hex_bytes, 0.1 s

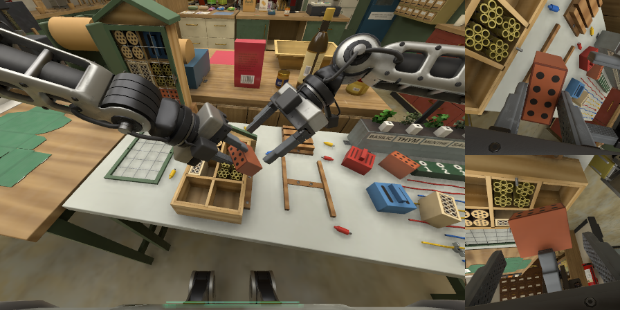R 62 240 252, -67 71 -20, 29 0 -96, 91. L 5 261 235, 68 71 20, 68 -71 20, 36. Base. Head 0 49. Camera 443, 0 75 66, 100 0 0

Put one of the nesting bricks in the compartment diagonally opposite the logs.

82380A7EC8008008002CC7F87F98038247CA840C17800800800800800
